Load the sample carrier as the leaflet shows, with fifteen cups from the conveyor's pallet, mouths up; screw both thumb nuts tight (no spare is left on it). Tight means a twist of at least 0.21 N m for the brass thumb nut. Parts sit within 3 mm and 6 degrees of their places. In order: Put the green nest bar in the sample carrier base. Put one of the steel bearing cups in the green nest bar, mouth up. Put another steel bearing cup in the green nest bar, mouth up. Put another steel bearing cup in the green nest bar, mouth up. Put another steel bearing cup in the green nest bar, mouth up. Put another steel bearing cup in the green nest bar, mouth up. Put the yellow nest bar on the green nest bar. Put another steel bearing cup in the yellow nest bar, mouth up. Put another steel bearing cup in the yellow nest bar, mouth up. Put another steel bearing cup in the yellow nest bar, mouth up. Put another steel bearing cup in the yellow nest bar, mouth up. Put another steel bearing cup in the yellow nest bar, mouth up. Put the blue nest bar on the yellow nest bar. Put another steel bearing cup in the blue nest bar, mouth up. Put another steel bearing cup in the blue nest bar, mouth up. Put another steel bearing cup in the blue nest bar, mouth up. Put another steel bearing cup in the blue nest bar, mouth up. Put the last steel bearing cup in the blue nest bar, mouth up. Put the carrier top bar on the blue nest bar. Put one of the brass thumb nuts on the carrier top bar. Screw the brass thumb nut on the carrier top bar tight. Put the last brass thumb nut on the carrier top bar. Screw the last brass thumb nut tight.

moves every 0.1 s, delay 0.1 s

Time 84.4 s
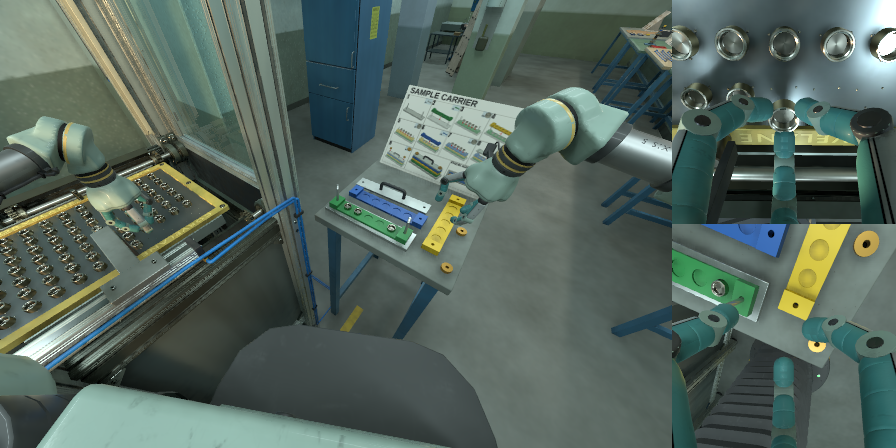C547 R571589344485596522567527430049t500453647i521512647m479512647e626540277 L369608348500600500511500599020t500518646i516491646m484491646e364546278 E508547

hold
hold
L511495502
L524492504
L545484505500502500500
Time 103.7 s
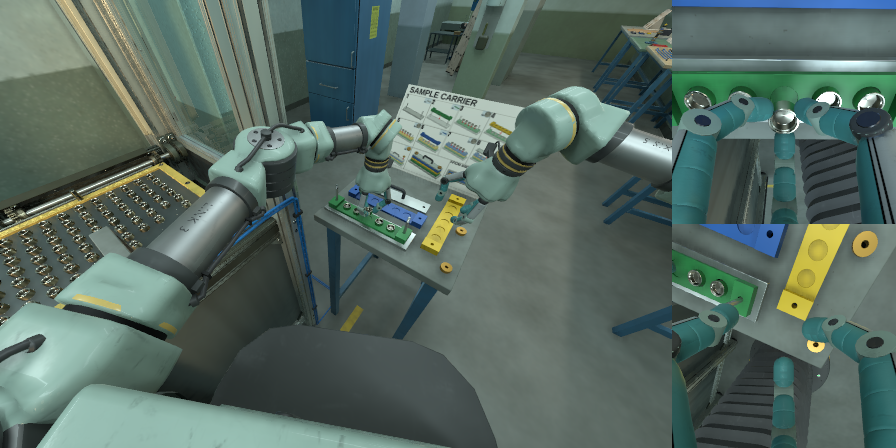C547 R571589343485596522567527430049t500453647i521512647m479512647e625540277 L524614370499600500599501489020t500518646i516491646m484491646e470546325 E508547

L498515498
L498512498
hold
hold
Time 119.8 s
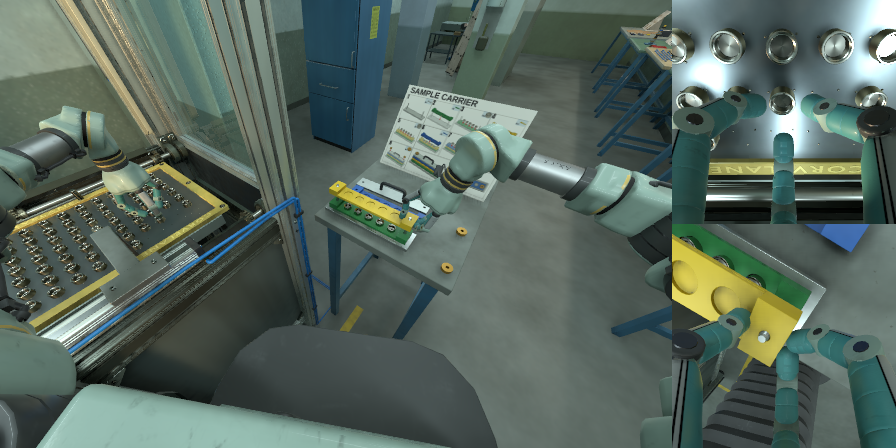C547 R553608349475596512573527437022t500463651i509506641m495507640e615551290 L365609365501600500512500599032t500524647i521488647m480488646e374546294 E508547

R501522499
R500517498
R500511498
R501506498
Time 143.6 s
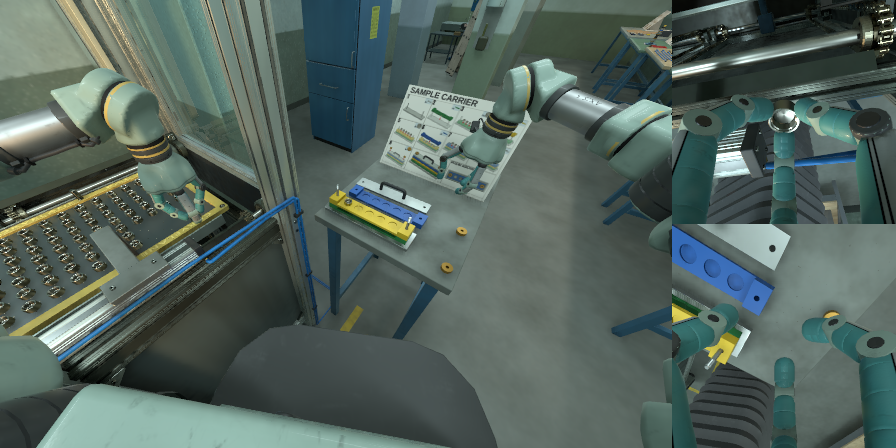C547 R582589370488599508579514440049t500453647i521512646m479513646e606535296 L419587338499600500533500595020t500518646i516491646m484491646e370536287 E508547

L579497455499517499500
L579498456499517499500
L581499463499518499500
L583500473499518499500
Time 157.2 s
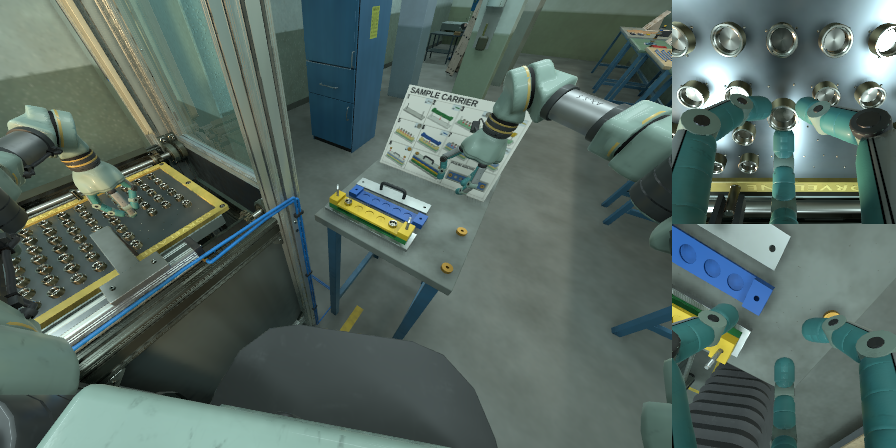C547 R582589370488599508579514440049t500453647i521512646m479513646e606535296 L350608363500600500511500599021t500519647i517490647m485491646e376545297 E508547

hold
L512495500
L524492502500501501500e500493501
L542487501500503501500e495489494
L557482498500505500500e493487490
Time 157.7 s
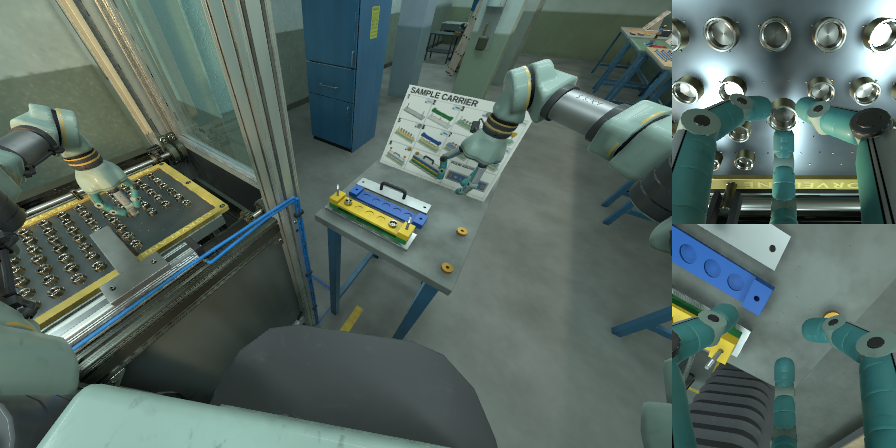C547 R582589370488599508579514440049t500453647i521512646m479513646e606535296 L353607364500600500512500599021t500519647i517490647m485491646e376545296 E508547

L568478487500508500500
L572475476500512500500
L573473467500515500500t500496498i495505497m502502499
L574472463499516499500t500495498m503502499
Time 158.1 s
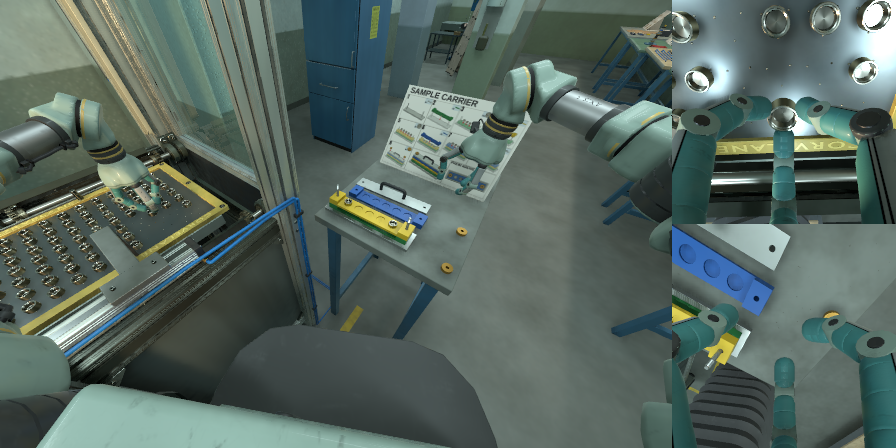C547 R582589369488599508579514440049t500453647i521512646m479513646e606535295 L372601361499600501519500598021t500519647i517490647m485491646e371540290 E508547

L575472460499517499500i494506496m504502498
L577472460499517499500i494505497
L577475459499519500500
L578478459499522500500
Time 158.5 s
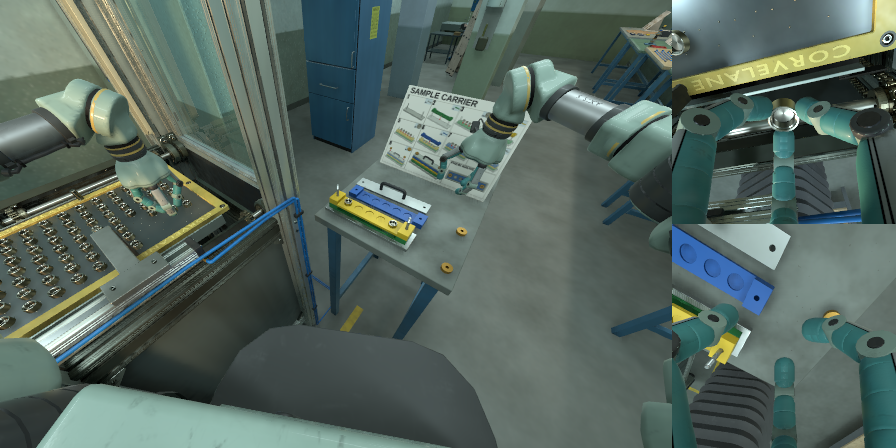C547 R582589370488599508579514440049t500453647i521512646m479513646e606535296 L396593350499600501537500593020t500519647i517491646m486491646e368538285 E508547

L578484457499525500500
L578489456499528499500
L578494455499530499500e522488527
L579497456499532499500
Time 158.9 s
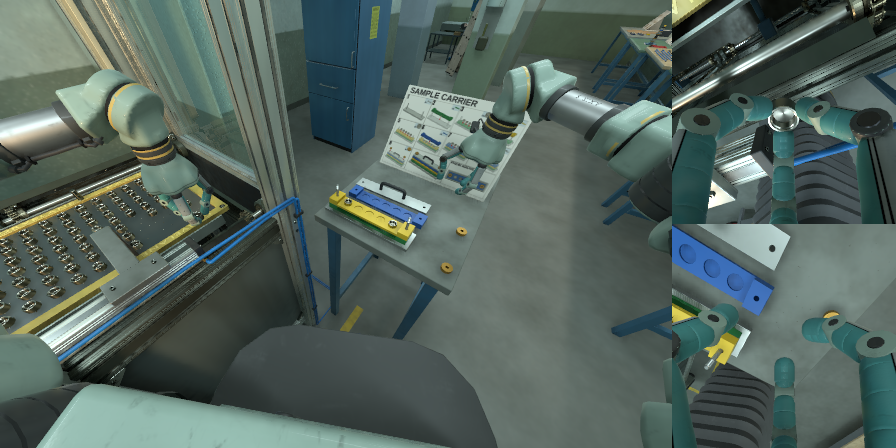C547 R582589370488599508579514440049t500453647i521512646m479513646e606535296 L421588337499600501560500580020t500519647i517491646m486491646e371535288 E508547

L579498456499533499500
L580498457499533499500
L581499465499533499500
L584501477499534499500
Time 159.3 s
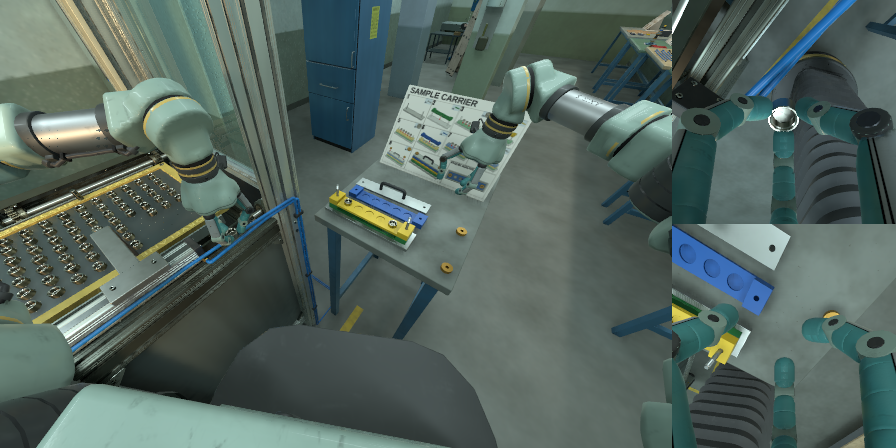C547 R582589370488599508579514440049t500453647i521512646m479513646e606535296 L446587323499600501584501554020t500519647i517491646m486491646e380531299 E508547

L585502496499535499500m503503499
L584504513499535499500
L582505528499534499500
L579507536499533499500
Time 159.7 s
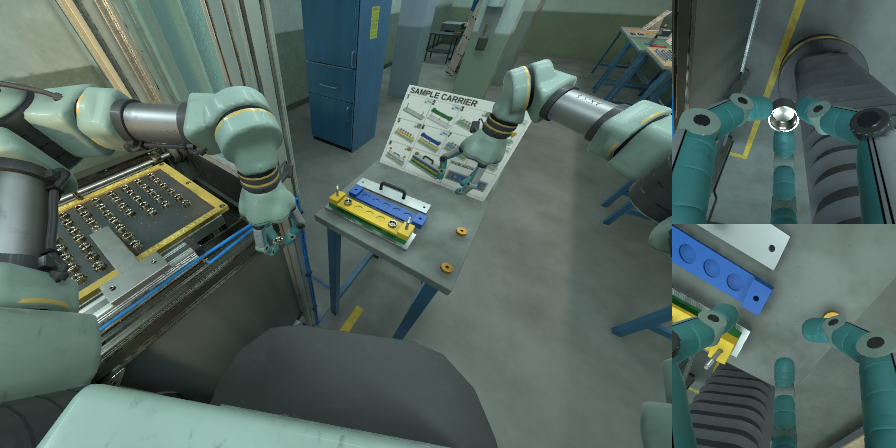C547 R582589370488599508579514440049t500453647i521512646m479513646e605535296 L472588320499600500598501519020t500519647i517491646m485492646e403527315 E508547

L576507543500532499500
L572507548500532499500
L566507556500531499500
L560507562500530499500
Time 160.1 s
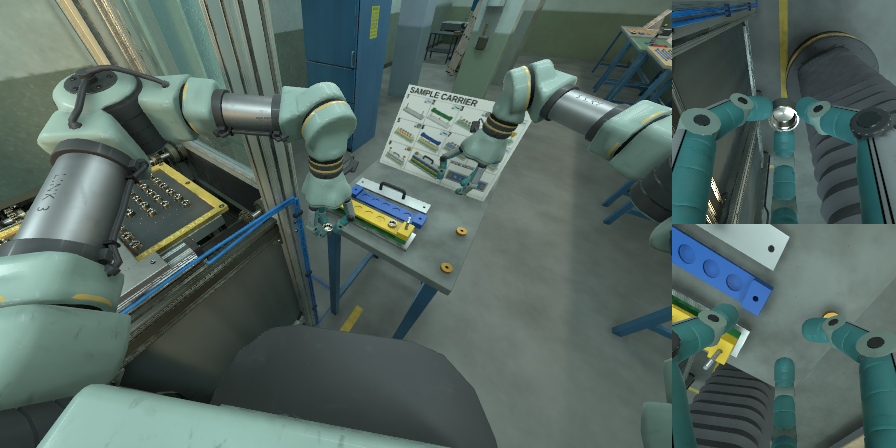C547 R582589369488599508579514440049t500453647i521512646m479513646e605535295 L497590333499600499598501483020t500519647i517491646m485492646e428526324 E508547

L551507565501528499500
L543507564501525499500
L532509563501521499500
L514514563501515499500
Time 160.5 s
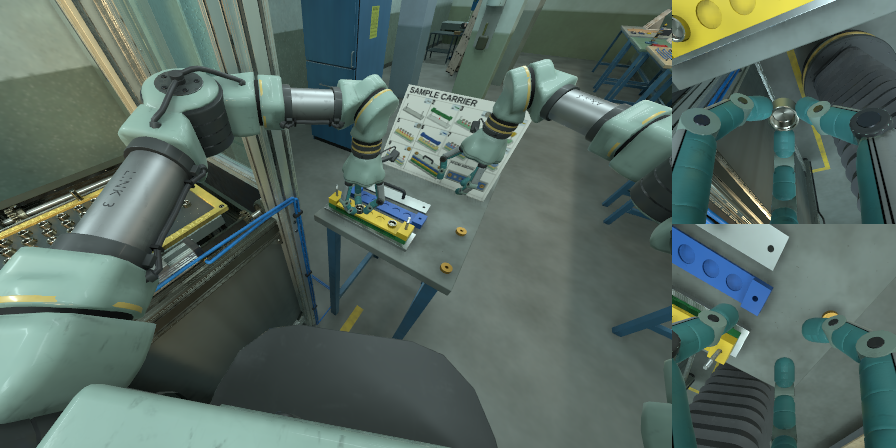C547 R582589369488599508579514440049t500453647i521512646m479513646e605535295 L515593353499600498588501453020t500519647i517491646m485492646e451528326 E508547

L497520561502510499500
L488528546
L488532528
L492528512
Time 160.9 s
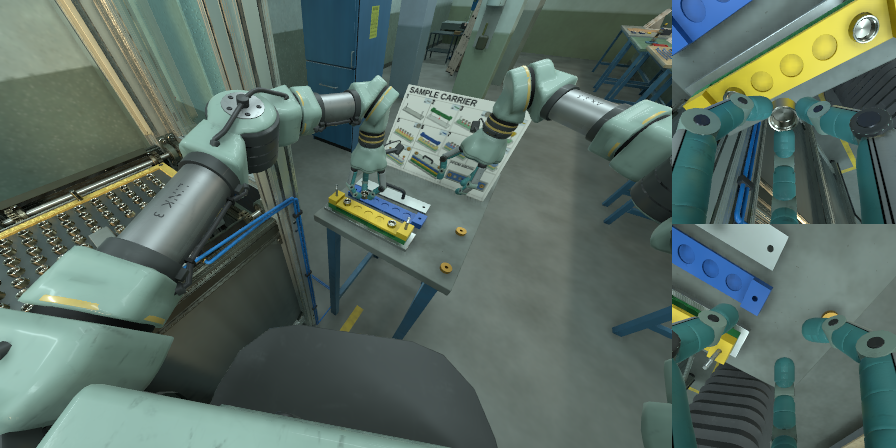C547 R581589369488599508579514440049t500453647i521512646m479513646e605535295 L518599372499600499581500441020t500519647i517491646m485492646e466535325 E508547

L495520503i496504498m502502499
L497510499t500496498i497503498m501501499
hold
hold
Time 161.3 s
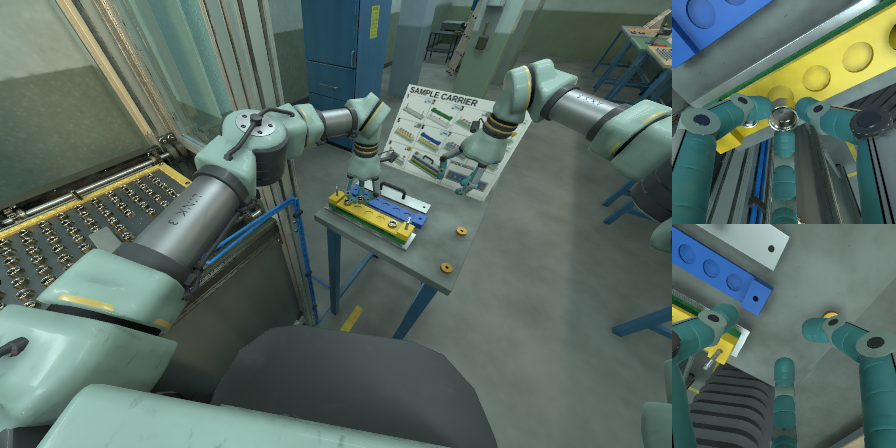C547 R582589369488599508579514440049t500453647i521512646m479513646e605535295 L517607375499600500580500440021t500519647i517491646m485492646e467540326 E508547

hold
L498499498
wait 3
L497499498
L495499498
hold
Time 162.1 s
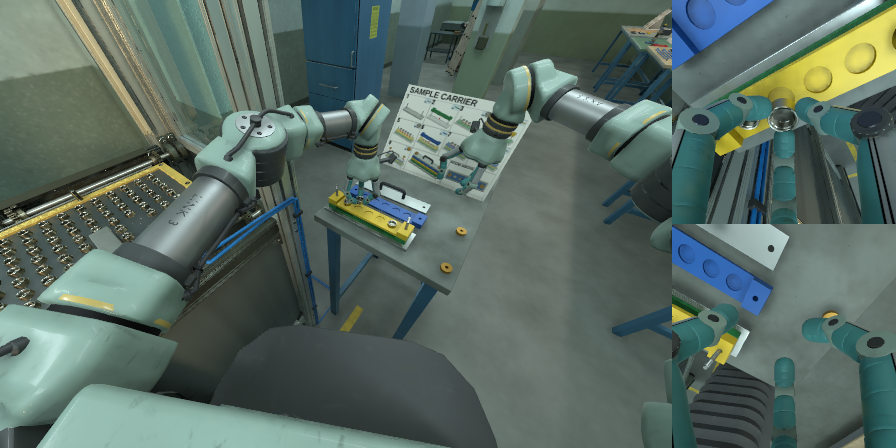C547 R581589369488599508579514440049t500453647i521512646m479513646e605535295 L517608376499600500580501440021t500519646i517491646m485492646e467540326 E508547

hold
hold
hold
L498503497
L498507497
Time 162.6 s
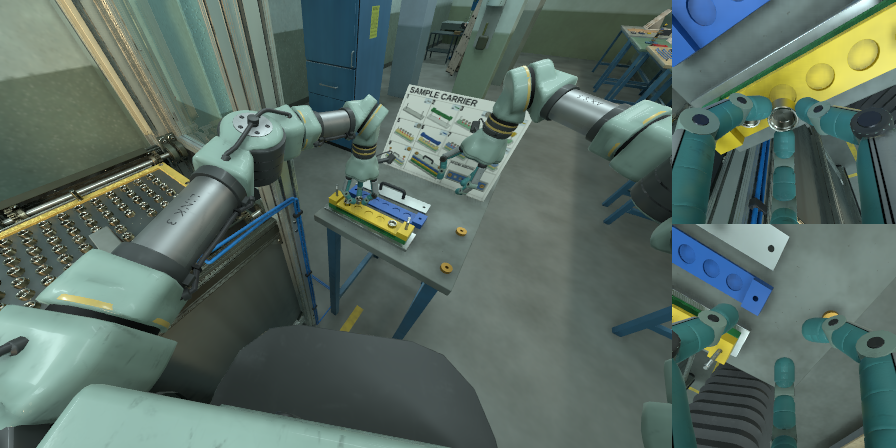C547 R581589369488599508579514440049t500453647i521512646m479513646e605535295 L516608376499600500580501440021t500519646i517491646m485492646e466540326 E508547

L497513498
L497517498
L497516498
L498513498
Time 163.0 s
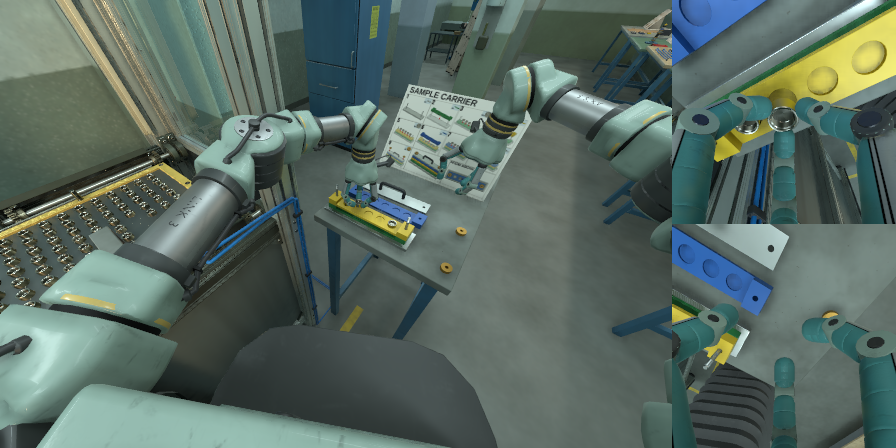C547 R582589369488599508579514440049t500453647i521512646m479513646e605535295 L516611376499600500580501440021t500519646i517491646m485492646e465543326 E508547

hold
hold
hold
hold
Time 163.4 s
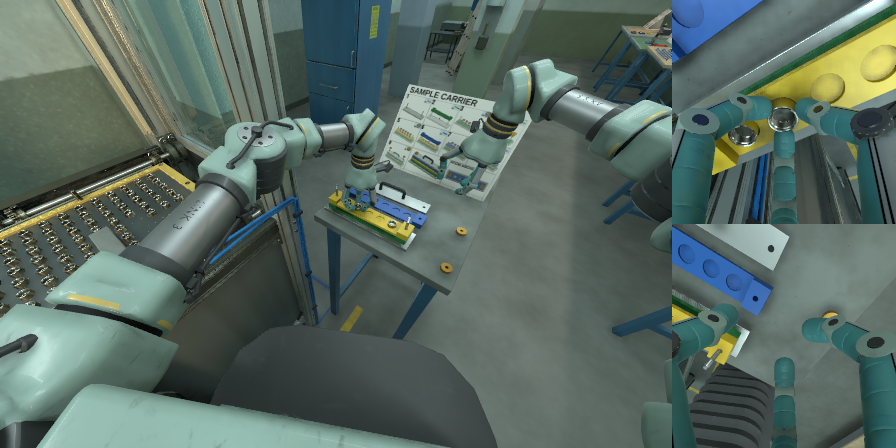C547 R581589369488599508579514440049t500453647i521512646m479513646e605535295 L516615376499600500580501440021t500519646i517491646m485491646e466545326 E508547

Lt500498499i498502499m501500499
Lt500501500i499500500m501500500
Lt500502500i501499500m499499500
Lt500503500i503499500m497499500
Lt500503500i503498500m497499500
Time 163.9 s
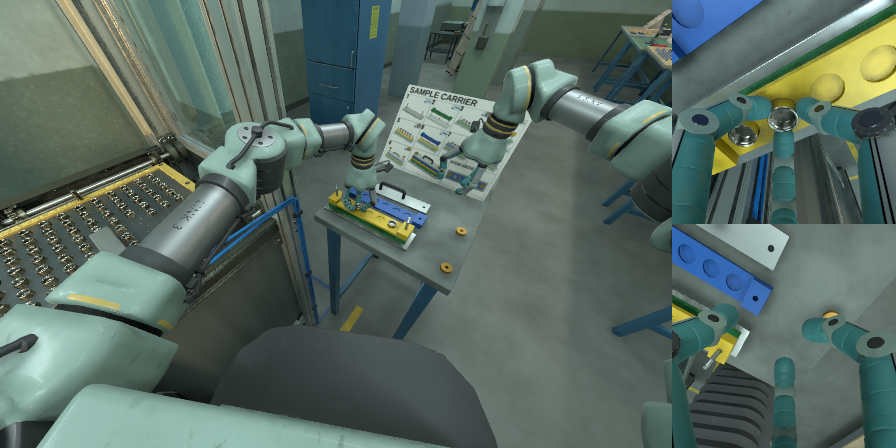C547 R582589369488599508579514440049t500453647i521512646m479513646e605535295 L516615376499600500580501440022t500520646i518490646m485491646e466545326 E508547

hold
Li502499500
Lt500502500i502499500
L498494498
L498485498
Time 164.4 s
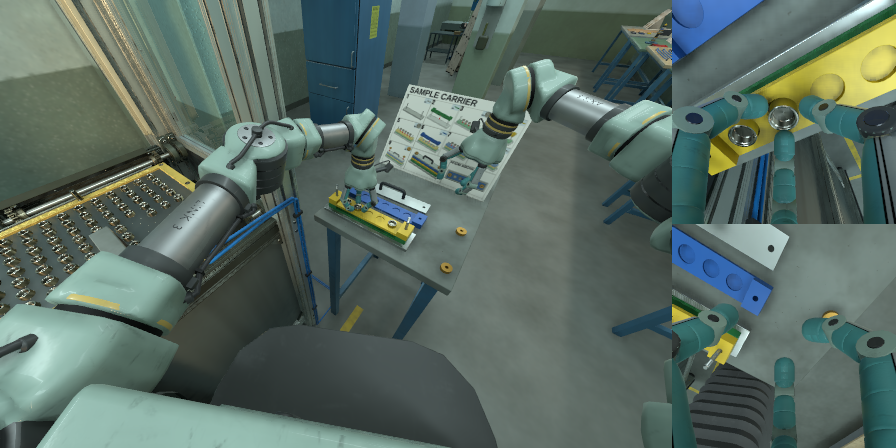C547 R581589369488599508579514440049t500453647i521512646m479513646e605535295 L516615376499600500580501440028t500523646i521489646m482490646e466545326 E508547

L499468497500499500500i499500500m499499500
L500449494500498500500m498499500
L503443483500493500500t500500501i499500501m498498501
L507451464500487500500
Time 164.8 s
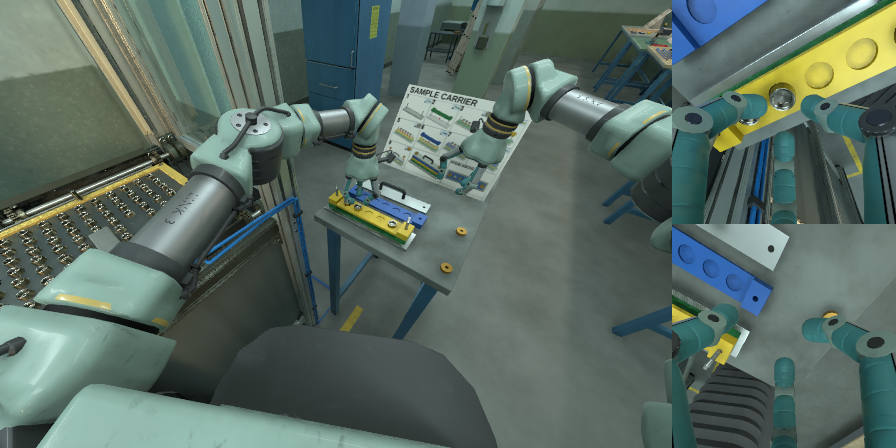C547 R581589369488599508579514440049t500453647i521512646m479513646e605535295 L516605375499600500581501441030t500524646i520488646m481489646e465540326 E508547

L507465448500481500500
L494477439500478500500
L478485437500477500500e451489503
L462489434499476500500e440495502
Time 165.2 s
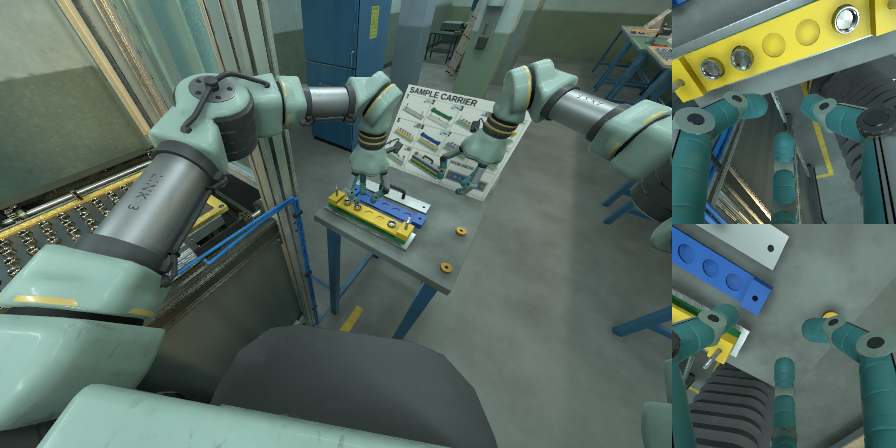C547 R581589369488599508579515440049t500453647i521512646m479513646e605535295 L517593360499600501591501459031t500524647i520488647m480488647e457529326 E508547

L452491433499474499500e435497499
L444491434499473499500e431496494
L437491438499472500500e430499490
L431492443499472500500
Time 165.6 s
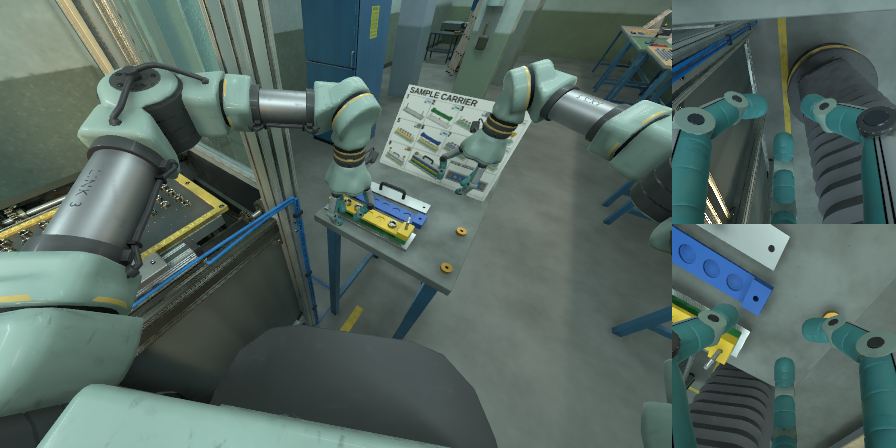C547 R582589369488599508579514440049t500453647i521512646m479513646e605535295 L503591339500600500599500486031t500524647i520488647m480488647e436526325 E508547

L426492449499471500500
L422493454499471500500
L420493459499471501500
L417494472499471501500
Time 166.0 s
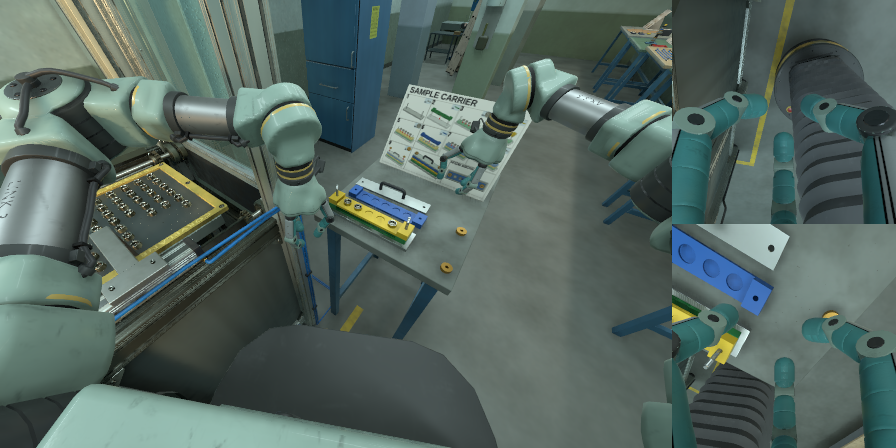C547 R582589369488599508579514440049t500453647i521512646m479513646e605535296 L479588323501600501598499518031t500524647i520488647m480488647e412526320 E508547

L416495488499470501500
L416497507499470500500
L418499522499470500500
L420500533499471500500
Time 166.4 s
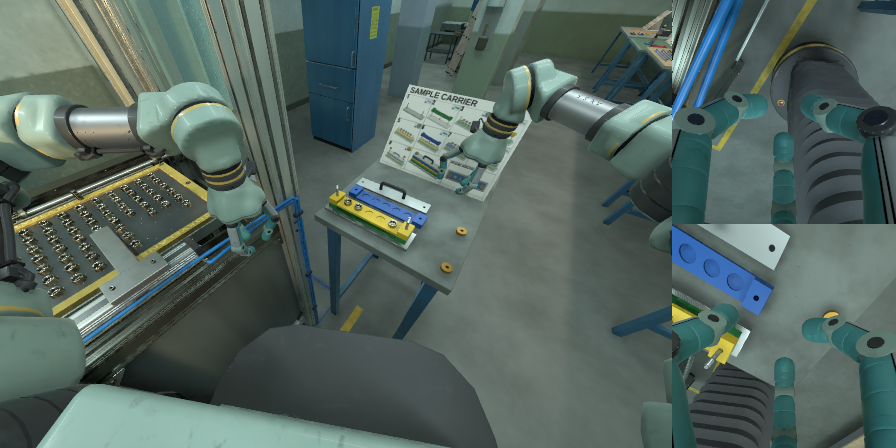C547 R582589370488599508579514440049t500453647i521512646m479513646e606535296 L453587321501600500587500549031t500524647i520488647m480488647e387529305 E508547

L422500538500472501500
L423500541500473501500
L423501541500473501500
L422505541500474501500
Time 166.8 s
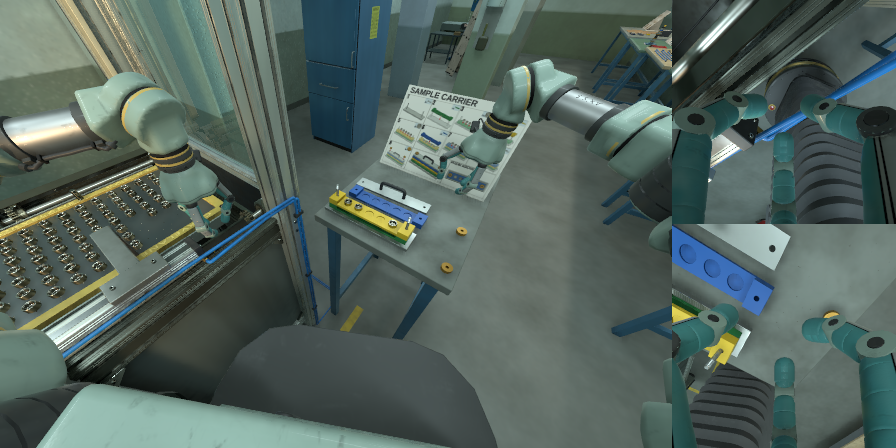C547 R582589370488599508579514440049t500453647i521512646m479513646e606535296 L428587333501600499568500574031t500524647i520488647m480488647e373533291 E508547

L422511540501475501500
L423518539501476501500
L425523538501478501500
L425527538500479502500
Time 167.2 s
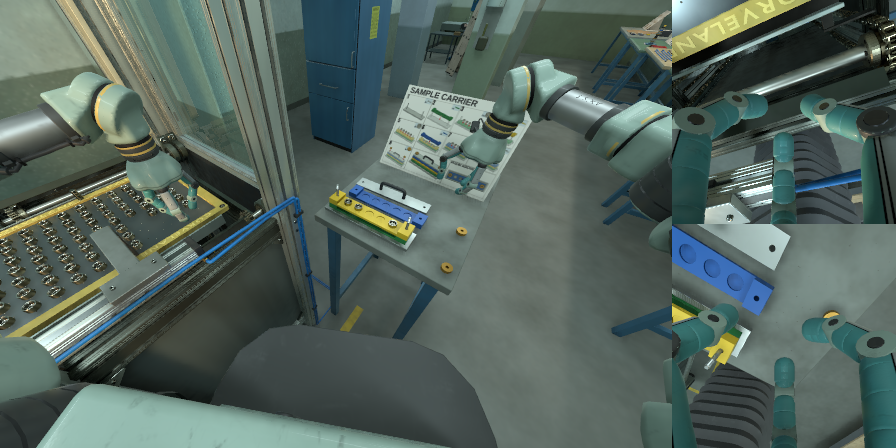C547 R582589370488599508579514440049t500453647i521512646m479513646e606535296 L403591346502600499544500590031t500524647i520488647m480488647e368537285 E508547

L426529537500479502500e509507515
L425529530501481502500
L423528520501482501500
L425525499501486501500
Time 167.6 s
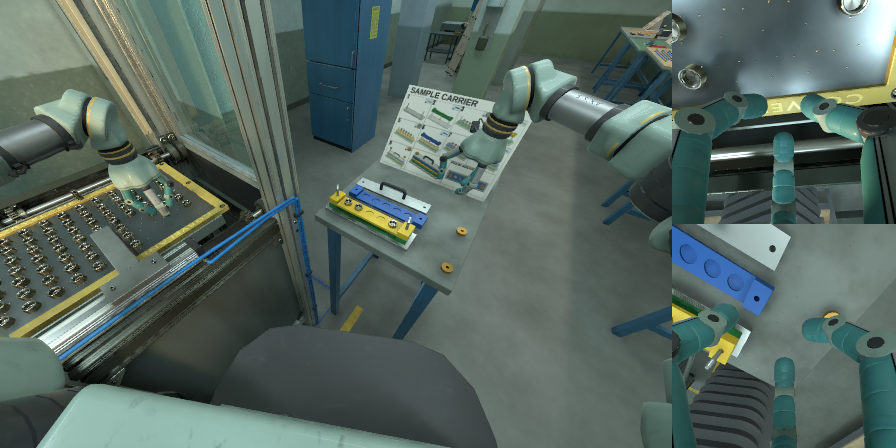C547 R582589370488599508579514440049t500453647i521512646m479513646e606535296 L379601357501600499523501597031t500524647i520488647m480488647e370540287 E508547

L429521478501491501500
L442514467501495501500
L457509466
L475504475
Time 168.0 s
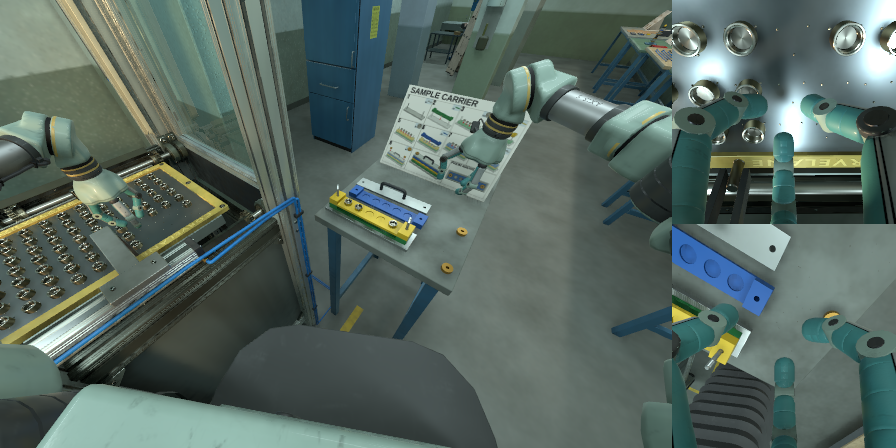C547 R582589369488599508579514440049t500453647i521512646m479513646e606535295 L357608352501600499512500599031t500524647i520488647m480488647e367543283 E508547

hold
L497499494
L500498498500500501500
hold
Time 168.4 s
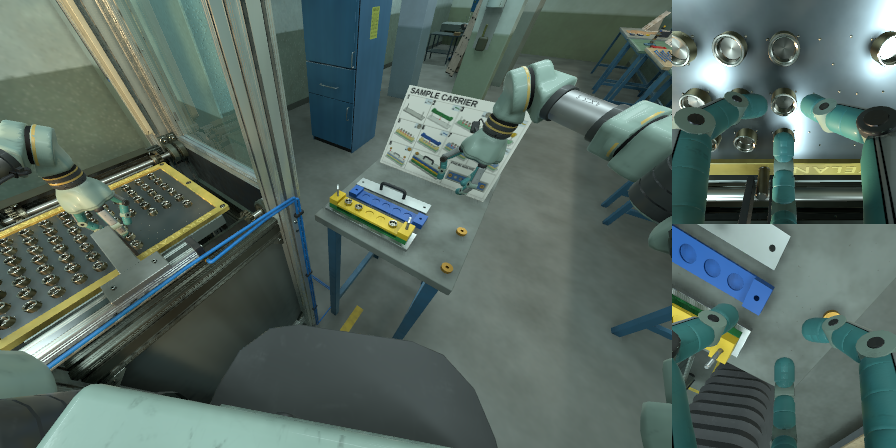C547 R582589370488599508579514440049t500453647i521512646m479513646e606535296 L352609348501600500512500599031t500524647i520488647m480488647e364545278 E508547

hold
L501501498
L502505498
L503511498
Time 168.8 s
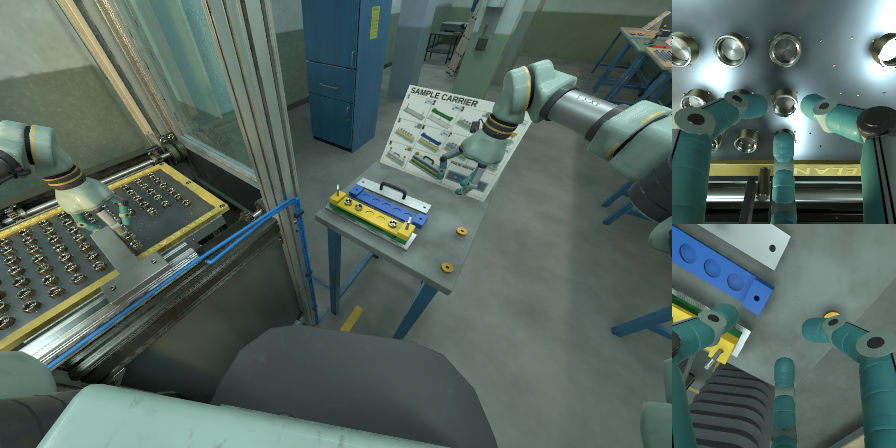C547 R582589370488599508579514440049t500453647i521512646m479513646e606535296 L352609348500600500512500599031t500524647i520488647m480488647e364545278 E508547

L503514498
L502514498
L502512498
hold
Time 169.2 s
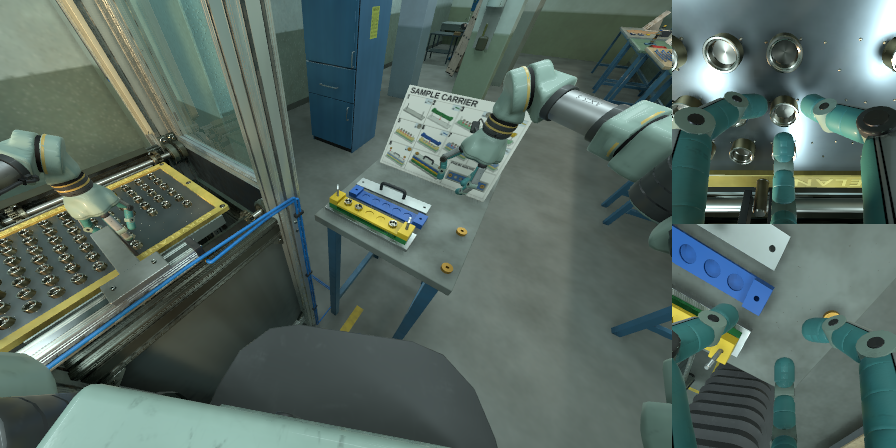C547 R582589370488599508579514440049t500453647i521512646m479513646e606535296 L352614347500600500512500599031t500524647i520488647m480488647e364546278 E508547

hold
hold
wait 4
L503498499
hold
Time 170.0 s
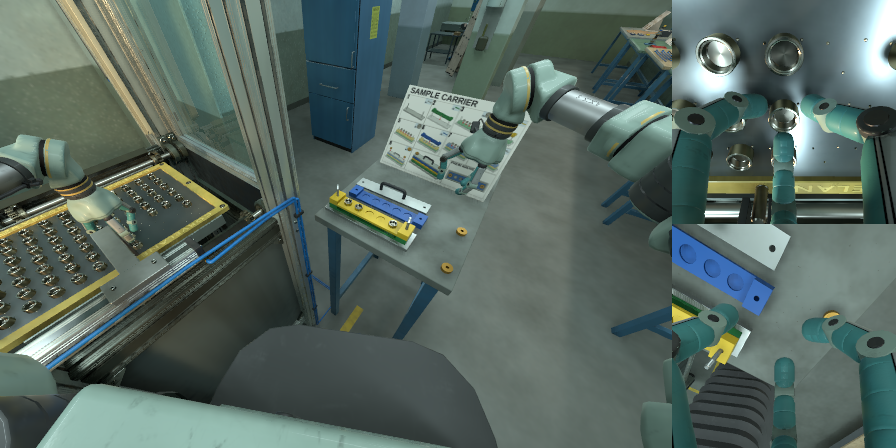C547 R582589370488599508579514440049t500453647i521512646m479513646e606535296 L353616347500600500512500599031t500524647i520488647m480488647e364547278 E508547

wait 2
Lt500498500i499501500m501501500
L501498499t500494500i495503500m505503500
hold
Lt500494500i495503500m505503500
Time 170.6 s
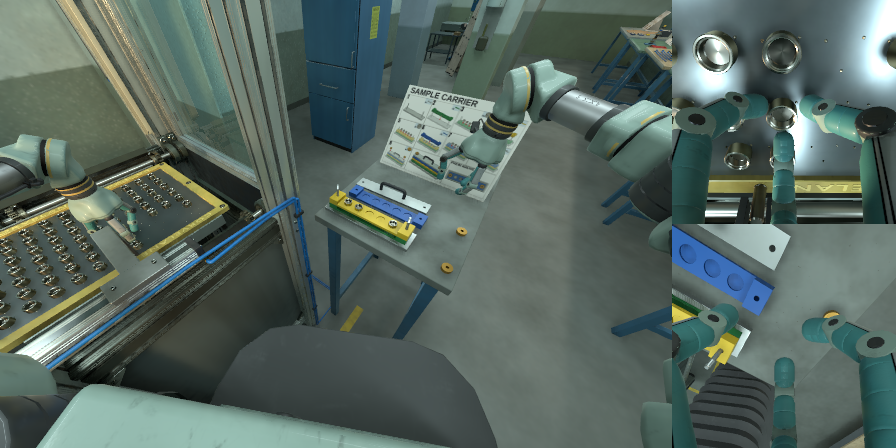C547 R582589370488599508579514440049t500453647i521512646m479513646e606535296 L353616347500600500512500599028t500522647i519489647m481489647e364547278 E508547

Lt500497498i496502498m503502498
Lt500495497i493504496m506504496
hold
hold
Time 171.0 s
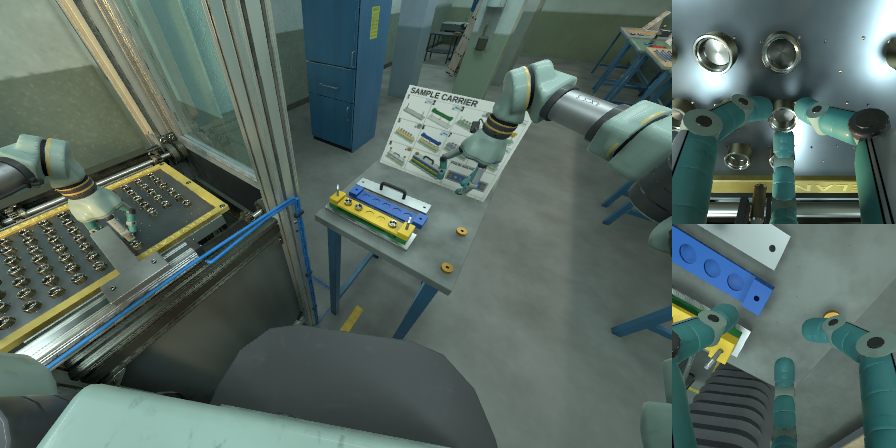C547 R582589370488599508579514440049t500453647i521512646m479513646e606535296 L353616347500600500512500599021t500518646i516491647m484491646e364547278 E508547

Lm505503498
L501495499
L501491499
L501485499
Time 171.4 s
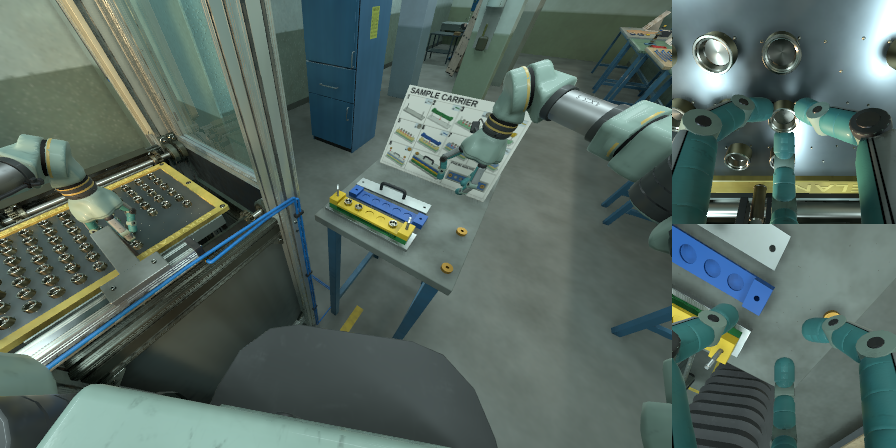C547 R582589370488599508579514440049t500453647i521512646m479513646e606535296 L353616347500600500512500599020t500518646i516491646m484491646e364547278 E508547

L501481498
L501480498
L501481498
L501485498
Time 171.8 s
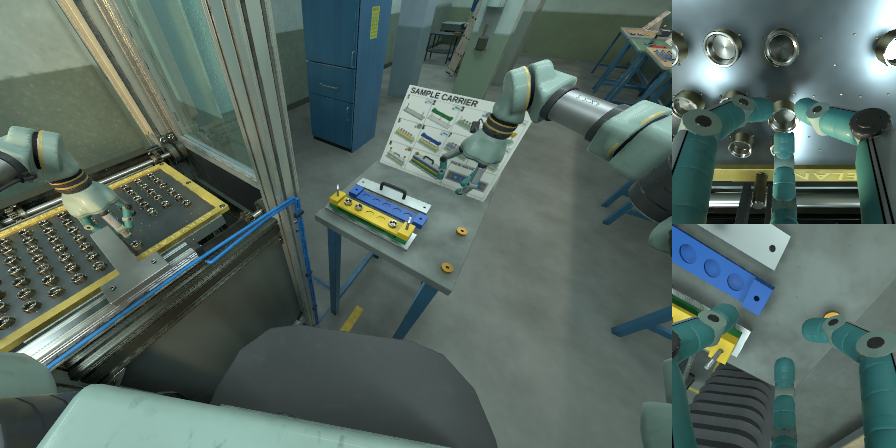C547 R582589370488599508579514440049t500453647i521512646m479513646e606535296 L353611347500600500512500599020t500518646i516491646m484491646e364545277 E508547

hold
hold
L501497499
hold
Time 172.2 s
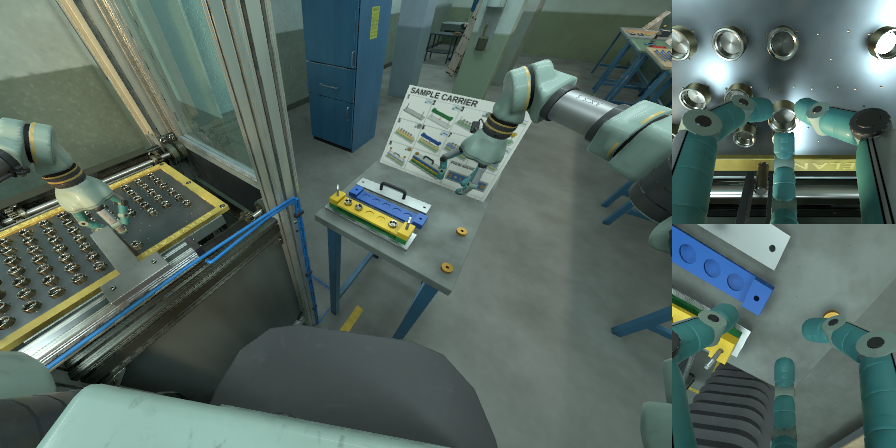C547 R582589370488599508579514440049t500453647i521512646m479513646e606535296 L353608347500600500512500599020t500518646i516491646m484491646e364544277 E508547

hold
L509497507
L519495517
L537491530
L554486536500502501500
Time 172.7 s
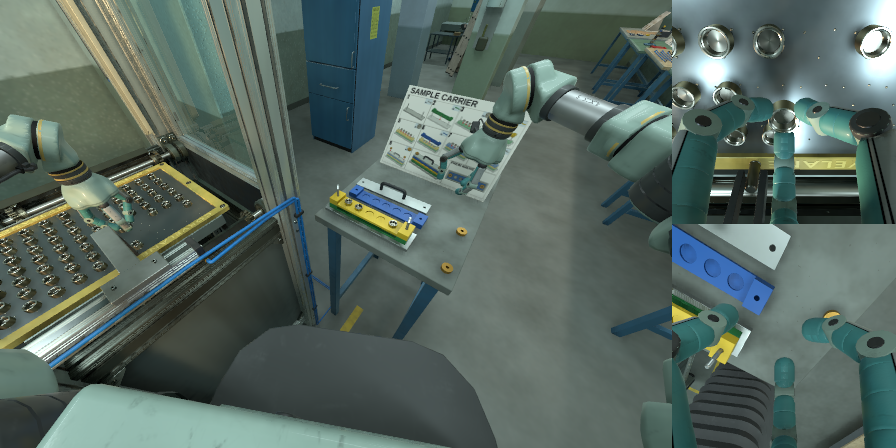C547 R582589370488599508579514440049t500453647i521512646m479513646e606535296 L356607351500600500512500599020t500518646i516491646m484491646e365544279 E508547

L569480525500504501500i495504498m506502498
L577474506501507501500
L579469484501509500500
L579467470501511500500e498487495
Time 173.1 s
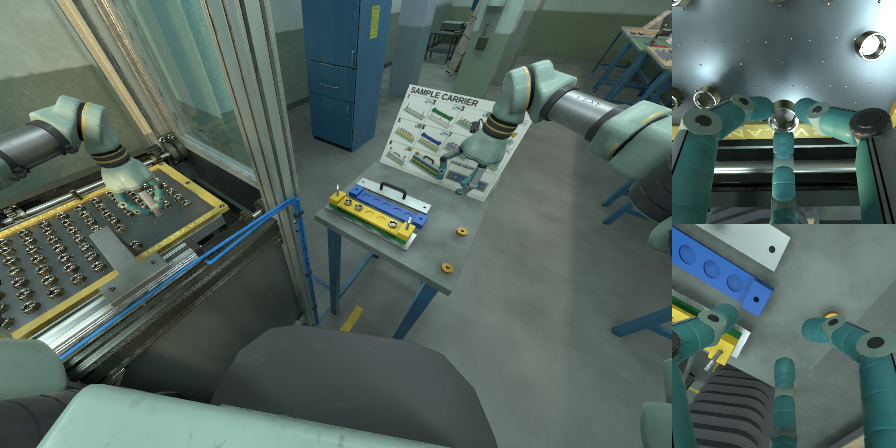C548 R582590369488599508579514440049t500453647i521512646m479513646e606535295 L377601358499600500517500599020t500518646i516491647m485490646e370541287 E508547

L578467462500511499500i493504497m506503498e499484495
L578469459499512499500t500495498e502486500
L579474458499513499500m505504497e506489507
L580479457499514500500e510490513
